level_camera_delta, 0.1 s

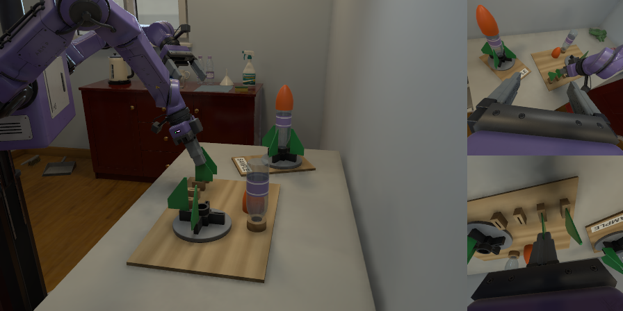R -98 382 957, 40 91 -7, 19 0 98, 2. L -140 176 1179, 53 61 -59, -69 -10 -72, 94. Base. Camera 486, 0 36 93, 100 0 0

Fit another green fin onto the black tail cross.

R500477500500500500498 L500500500 B500500500
